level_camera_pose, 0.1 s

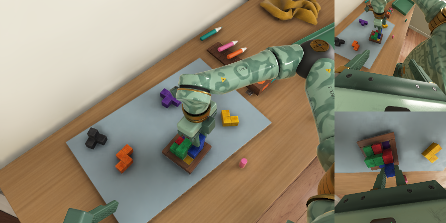R 79 752 366, 12 99 -10, 63 0 78, 24. L -56 501 81, 51 67 54, 79 -11 -60, 110. Base. Camera 848, -1 86 52, 100 2 0
R520688341512599490563500578024 L486625270551567554579489440110 B500500500

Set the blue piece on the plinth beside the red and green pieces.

R520689341512599490563500578022
